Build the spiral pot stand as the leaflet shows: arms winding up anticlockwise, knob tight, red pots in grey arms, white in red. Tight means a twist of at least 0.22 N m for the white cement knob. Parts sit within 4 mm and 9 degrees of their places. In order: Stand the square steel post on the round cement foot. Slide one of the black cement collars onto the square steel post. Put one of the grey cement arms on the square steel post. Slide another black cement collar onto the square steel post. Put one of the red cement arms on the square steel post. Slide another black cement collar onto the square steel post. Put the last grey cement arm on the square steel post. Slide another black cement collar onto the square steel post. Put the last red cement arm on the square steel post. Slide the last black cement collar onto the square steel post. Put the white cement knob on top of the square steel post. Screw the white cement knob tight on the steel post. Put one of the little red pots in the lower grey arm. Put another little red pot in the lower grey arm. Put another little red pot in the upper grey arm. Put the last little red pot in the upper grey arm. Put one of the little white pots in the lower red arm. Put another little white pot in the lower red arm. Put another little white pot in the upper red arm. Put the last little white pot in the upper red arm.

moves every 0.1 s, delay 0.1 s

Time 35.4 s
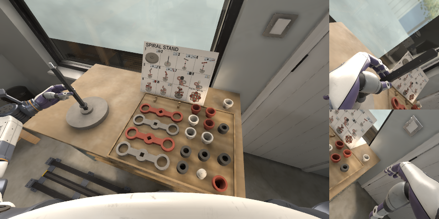C552 R611560294500600500498500600096t515488623i521606624m504606625r487607622l472604602e637568215 L386604353599502514514496401011t515466627i523441624m507440625r490460559l479460553e376600249 E500552

L500514500500501499500
L500512500
L501509500
L500505500
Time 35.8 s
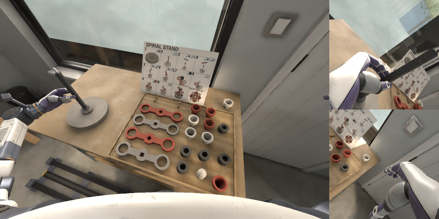C552 R611560294500600500498500600096t515488623i521606624m504606625r487607622l472604602e637568215 L386610353599501513513496401011t515466627i523441624m507440625r490460559l479460553e378602251 E500552

hold
hold
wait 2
L500500500t501487497i499506498m499506498
Lt500495499i500502499m500502499
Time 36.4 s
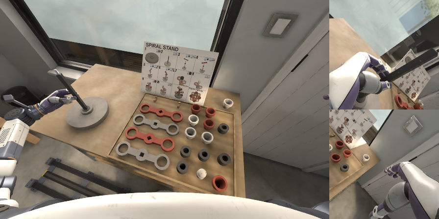C552 R611560294500600500498500600096t515488623i521606624m504606625r487607622l472604602e637568215 L386610354599501513513496401011t515467627i523441624m507440625r490460559l479460553e378602251 E500552

Lt500501500i500499500m500499500
Lt500503500i500497500m500497500
Lt500505499i500495500m500495500
Lt500518498i500482501m500483500r500500502l500500502
Lt500526497i500473501m500478500r500500504l500501504
Lt500521498m500480500l500501503
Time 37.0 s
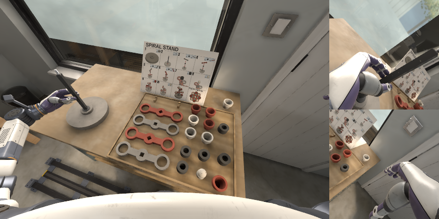C552 R611560294500600500498500600096t515488623i521606624m504606625r487607622l472604602e637568215 L386610354599501513513496401034t515478626i523429625m507429625r490460560l479460554e378602251 E500552

Lt500511499i500490500r500500502l501501503
Lt500502500r500500502
Lr500500502
Lr500500502l500500502
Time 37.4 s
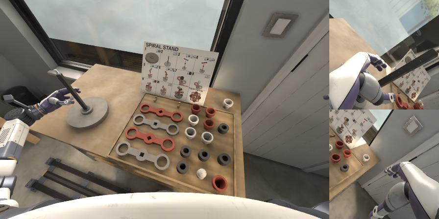C552 R611560294500600500498500600096t515488623i521606624m504606625r487607622l472604602e637568215 L386610354599501513513496401065t515493624i523413626m507414625r490460564l479461558e378602251 E500552

hold
L500499500m499500500r500500501
L498498499
L487496497e494492500
L474493494
L464491492
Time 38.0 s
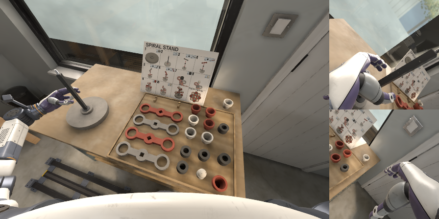C552 R611560294500600500498500600096t515488623i521606624m504606625r487607622l472604602e637568215 L385610353599501513513496401065t515493624i523413626m506414625r490460566l479461559e378601251 E500552

L465490488500501501500
L483493478502504504500
L506496467504508506500
L529500461505510508500
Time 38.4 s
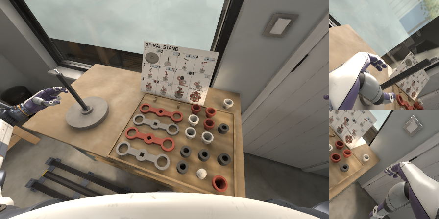C552 R611560294500600500498500600096t515488623i521606624m504606625r487607622l472604602e637568215 L373606348599503512512497401064t515493624i523413626m506413625r490460566l479461559e374596252 E500552

L542502461505510508500e495503455
L549504462505511508500e497502456
L551505463505511508500e499501460
L551506463505511508500e501502464
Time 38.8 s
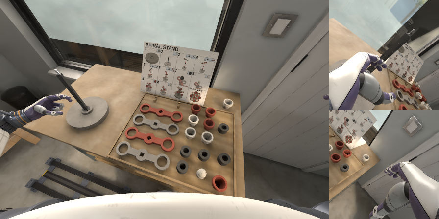C552 R611560294500600500498500600096t515488623i521606624m504606625r487607622l472604602e637568215 L387607334599513499499504400064t515493624i523413626m506414625r490460566l479461559e372597236 E500552

L550505463505511508500e502501467
L550505463506511507500e503501469
L550504463506511508500
L551505463505511508500
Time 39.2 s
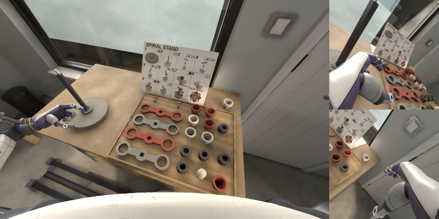C552 R611560294500600500498500600096t515488623i521606624m504606625r487607622l472604602e637568215 L406610319596524487484509402064t515493624i523413626m506414625r490460566l479461559e373597223 E500552

L551505463505510508500
L552505464505510507500
L552504466505511508500e502496483
L553504469505511508500e500494490
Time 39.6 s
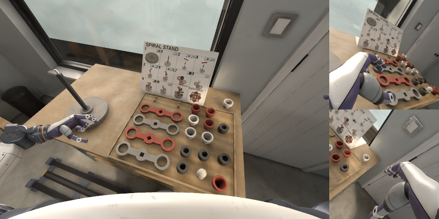C552 R611560294500600500498500600096t515488623i521606624m504606625r487607622l472604602e637568215 L426612305591535476470514406064t515493624i523413626m506414625r490460566l479461559e375597213 E500552

L555505472505511509500e498495497
L558505476506511508500e497498506
L561505481506511508500
L562505487505511508500
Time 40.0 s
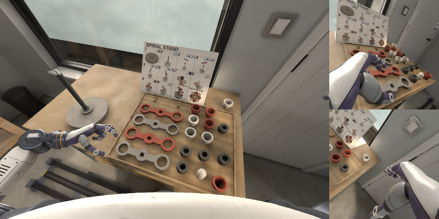C552 R611560294500600500498500600096t515488623i521606624m504606625r487607622l472604602e637568215 L447615294582547466455515412064t515493624i523413626m506414625r490460566l479461559e375596211 E500552

L562505492505510508500
L563505497505510508500
L564504501506510508500
L565504505505510508500e532538556
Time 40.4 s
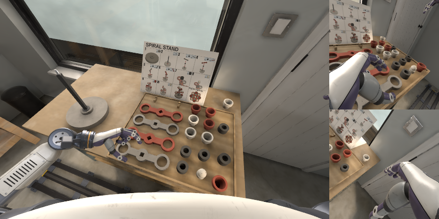C552 R611560294501600500498500600096t515488623i521606624m504606625r487607622l472604602e637568215 L473617290569558458439515422064t515493624i523413626m506414625r490460566l479461559e376603230 E500552

L564504507505509508500e543541556
L565505508505509508500e551538556
L564505508505509508500e556532556
L565504508505509508500
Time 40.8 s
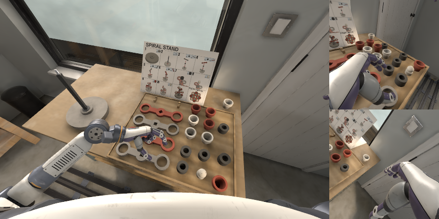C552 R611560294501600500498500600096t515488623i521606624m504606625r487607622l472604602e637568215 L494619292559566454430514430064t515493624i523413626m506414625r490460566l479461559e389614246 E500552

L564504507505509508500
L565504507506510508500
L565505507506510508500
L564505507506509508500
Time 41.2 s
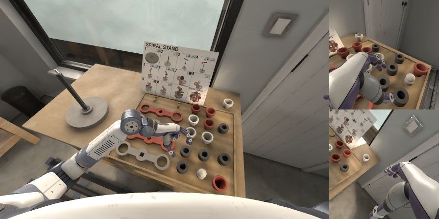C552 R611560294501600500498500600096t515488623i521606624m504606625r487607622l472604602e637568215 L518621295545575451420510441064t515493624i523413626m506414625r490460566l479461559e411621266 E500552

L564505506505509508500
L564505506505509507500
L564505505505509507500
L562505500505509507500e559478526
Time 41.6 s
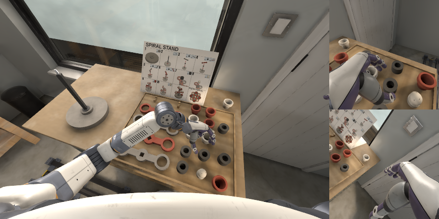C552 R611560294501600500498500600096t515488623i521606624m504606625r487607622l472604602e637568215 L541623298531582451412504452064t515493624i523413626m506414625r490460566l479461559e435619282 E500552

L555505492505508506500e546471528
L538504481e524473525
L519504475502501501500e505481519
L505503480e497491510
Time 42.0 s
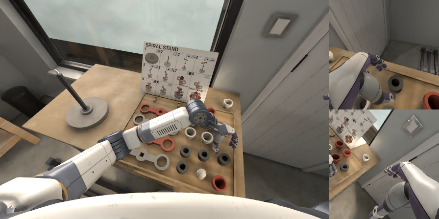C552 R611560294500600500498500600096t515488623i521606624m504606625r487607622l472604602e636568215 L562626296519587453408499462064t515493624i523413626m506413625r490460566l479461559e453610292 E500552

L500501490
hold
hold
hold
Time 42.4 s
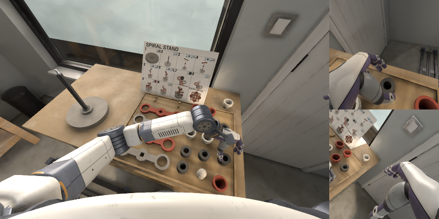C552 R611560294500600500498500600096t515488623i521606624m504606625r487607622l472604602e637568215 L564626291519587454408500461064t515493624i523413626m506414625r490460566l479461559e453607295 E500552

L500500500
hold
L500501500
L500501500
hold
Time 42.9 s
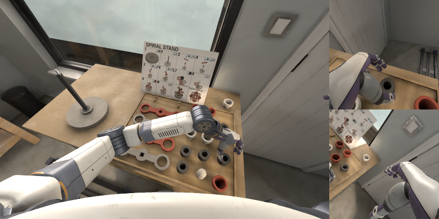C552 R611560294500600500498500600096t515488623i521606624m504606625r487607622l472604602e637568215 L564626291519587454408500461064t515493624i523413626m506414625r490460566l479461559e453607295 E500552

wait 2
L500509500e497497503
L500519501e494494506
L500526501e493493507
L500527501e494494506
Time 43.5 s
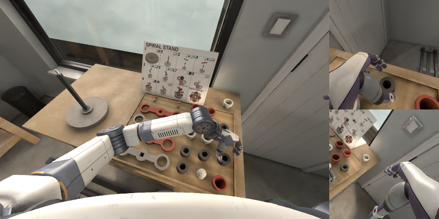C552 R611560294500600500498500600096t515488623i521606624m504606625r487607622l472604602e637568215 L564629291519587454408500461064t515493624i523413626m506414625r490460566l479461559e451606296 E500552

L500523500e496498503
L499518500
L500510499
hold
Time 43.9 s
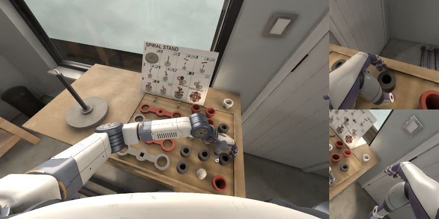C552 R611560294500600500498500600096t515488623i521606624m504606625r487607622l472604602e637568215 L564638291519587454408500461064t515493624i523413626m506414625r490460566l479461559e450605297 E500552

hold
L500500500
hold
Lt500495500i501504500m500505500
hold
Li500504500m500505500
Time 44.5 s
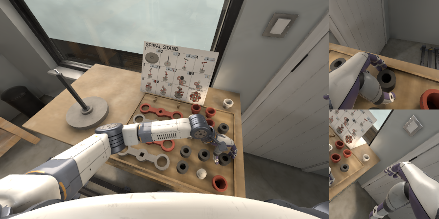C552 R611560294500600500498500600096t515488623i521606624m504606625r487607622l472604602e637568215 L564639291519587454408500461060t515491624i524415626m506416625r490460566l479461559e450606297 E500552

Lt500496500i500505500m500505500
Lt500496500i500505500m500505500
Lt500496500i500505500m500505500
Lt500496500i500505500m500505500
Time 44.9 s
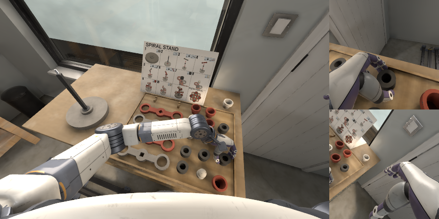C552 R611560294500600500498500600096t515488623i521606624m504606625r487607622l472604602e637568215 L564639291519587454408500461049t515486624i524421626m506422625r490460566l479461559e450606297 E500552

Lt500496500i500506500m500505500
Lt500496500i500506500m500502500
Lt500499500i500501500
Lt501486498i499506499m500506498r500499499l500499499
Lt502473493i498512497m500512496r500500497l501500498
Lt503464488i498518495m500517494l501500497
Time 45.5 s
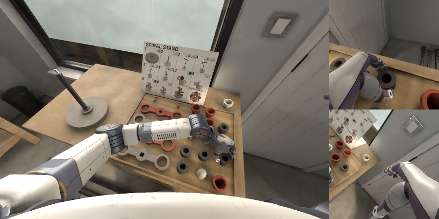C552 R611560294500600500498500600096t515488623i521606624m504606625r487607622l472604602e637568215 L564639291519587454408500461043t515484625i524426626m506425625r490460566l479461559e450606297 E500552

Lt503465489r500500497l501499497
L499492501t503465489i498520495m500519494r500500497l501500497
L496478502r500500497
L485467507500499500500r500500497l500500498
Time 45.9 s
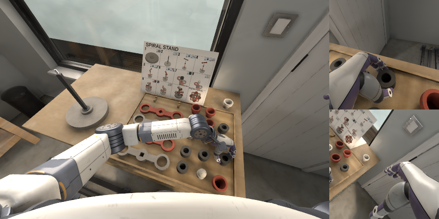C552 R611560294500600500498500600096t515488623i521606624m504606625r487607622l472604602e637568215 L563639291519587454408500461040t515481624i524426625m506426625r490460562l479460556e450605297 E500552

L467467514500497500500
L452473520500496500500i498519495r500499497l500500498
L445477522499495500500
L444477523499495500500l500499498
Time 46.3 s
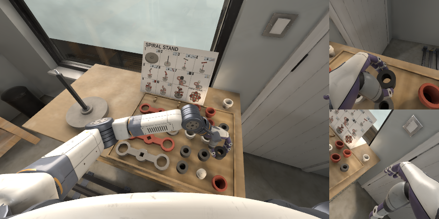C552 R611560294500600500498500600096t515488623i521606624m504606625r487607622l472604602e637568215 L553627295521587455409500458040t515481624i524427625m506427625r491460559l479461554e440602300 E500552

L445478523499495500500
L445477523500496500500m499518494r499499499
L445478523500496500500
L445477523500495501500e451479493
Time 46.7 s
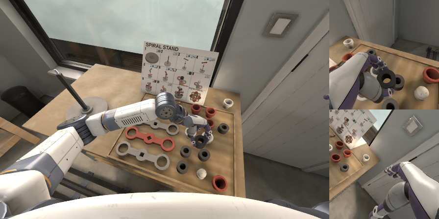C552 R611560294500600500498500600096t515488623i521606624m504606625r487607622l472604602e637568215 L532619303524586456412500452040t515481624i525427625m506427625r490459557l479460552e420598299 E500552

L445478523499495500500t504464488r500499499l500499499
L445477523499495500500
L445478523499496500500
L445477522500496501500
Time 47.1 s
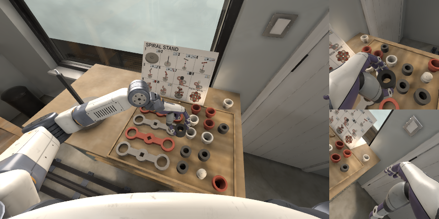C552 R611560294500600500498500600096t515488623i521606624m504606625r487607622l472604602e637568215 L511610312527586457416500446040t515481624i525427625m506427625r490458556l478459551e402591295 E500552

L445477523500495501500
L445477523500495500500
L445477523499495500500
L445478523499495500500
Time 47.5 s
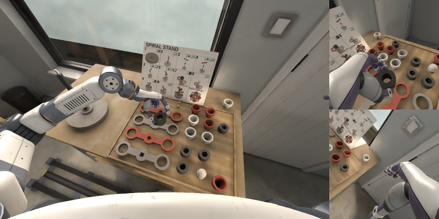C552 R611560294500600500498500600096t515488623i521606624m504606625r487607622l472604602e637568215 L491602320529587459419500441040t515481624i525427625m506427625r490458556l478459551e387583287 E500552

L445477523500495500500
L445477523500495500500
L445477522500495500500e480480483
L445478522500495500500e483481485
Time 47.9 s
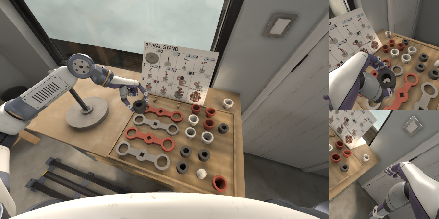C552 R611560294500600500498500600096t515488623i521606624m504606625r487607622l472604602e637568215 L470593328532586461423500436040t515481624i525427625m506427625r490458556l478459551e377577279 E500552

L445478523500495500500e486483487
L446478523500496500500e490486490
L445477523500495501500
L445477523499495501500
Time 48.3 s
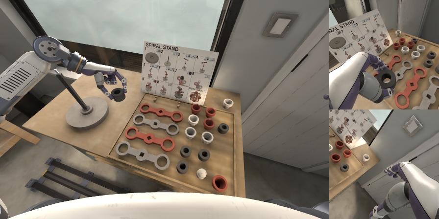C552 R611560294500600500498500600096t515488623i521606624m504606625r487607622l472604602e637568215 L449585337535586464428500431040t515481624i525427625m506427625r490458556l478459551e372570274 E500552

L445477522499495500500
L446478522500496500500
L445478523500495500500
L445477523500495501500
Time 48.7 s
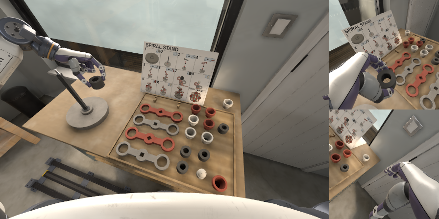C552 R611560294500600500498500600096t515488623i521606624m504606625r487607622l472604602e637568215 L428576345537586465432500427040t515481624i525427625m506427625r490458556l478459551e370566273 E500552

L446477523500495501500
L449478521500496501500
L456482519500496500500
L468487514
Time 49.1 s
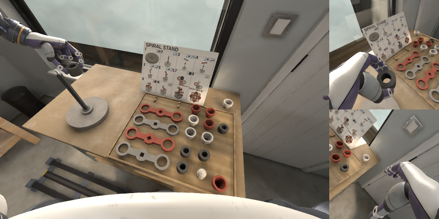C552 R611560294500600500498500600096t515488623i521606624m504606625r487607622l472604602e637568215 L407568353539586468437500422040t516481624i525427625m506427625r490458556l478459551e372561278 E500552

L482493508500498501500
L494497503
hold
hold
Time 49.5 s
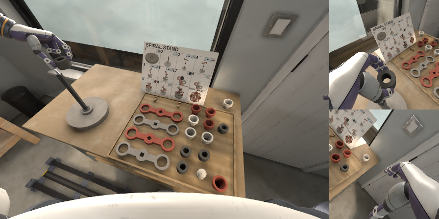C552 R611560294500600500498500600096t515488623i521606624m504606625r487607622l472604602e637568215 L398564356540586469439500420040t516481624i525427625m506427625r490458556l478459551e374558281 E500552

hold
L500500501
hold
L493500499
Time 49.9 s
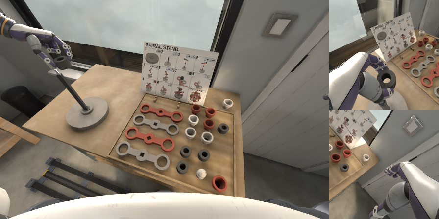C552 R611560294500600500498500600096t515488623i521606624m504606625r487607622l472604602e637568215 L398564357540586469439499420040t516481624i525427625m506427625r490458556l478459551e374558281 E500552

L481501496501500502500e496495494
L472504494502500502500e494495492
L472508494502500502500e494496493
L480514495501500502500
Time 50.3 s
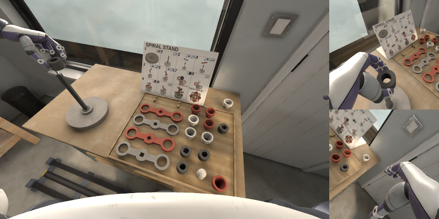C552 R611560294500600500498500600096t515488623i521606624m504606625r487607622l472604602e637568215 L391565355538587470439499420040t516481624i525427625m506427625r490458556l478459551e373556280 E500552

L490518498
L498519499
L500516500
L500517500
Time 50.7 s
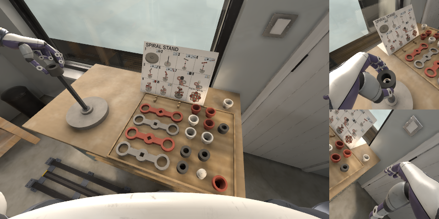C552 R611560294500600500498500600096t515488623i521606624m504606625r487607622l472604602e637568215 L388572354537588471439499420040t516481624i525427625m506427625r490458556l478459551e371558278 E500552

L500523500
L500532500
L500539500
L500542500
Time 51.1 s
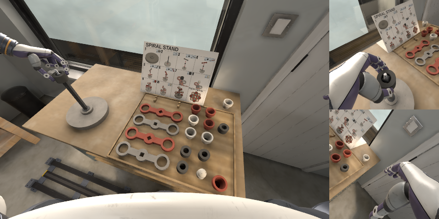C552 R611560294500600500498500600096t515488623i521606624m504606625r487607622l472604602e637568215 L388581354537588471439499421040t516481624i525427625m506427625r490458556l478459551e371561276 E500552

L500543500
L500543500
L500543500
L501544500e501513496
